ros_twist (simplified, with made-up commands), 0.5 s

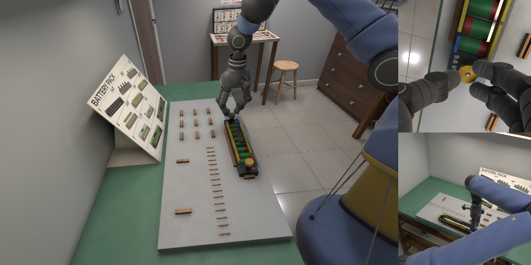R 486 -553 913, 0 -1 -100, 95 -30 1, 11, tips 0 -16 174, 15 18 177, -15 17 177. Base. Camera 930 -92 1332, -40 -66 -64, -83 55 -5

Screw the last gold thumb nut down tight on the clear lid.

twist: {linear: {x: -0.001, y: 0.001, z: 0.062}, angular: {x: 0.00, y: 0.00, z: 0.00}}
gripper: {position: 0.038}
thumb: {thumb_x: 0.000, thumb_y: -0.015, thumb_z: 0.001}
index: {index_x: 0.000, index_y: 0.014, index_z: 0.000}
middle: {middle_x: 0.000, middle_y: 0.014, middle_z: 0.000}
cmd_vel: {linear: {x: 0.000, y: 0.000}, angular: {z: 0.000}}
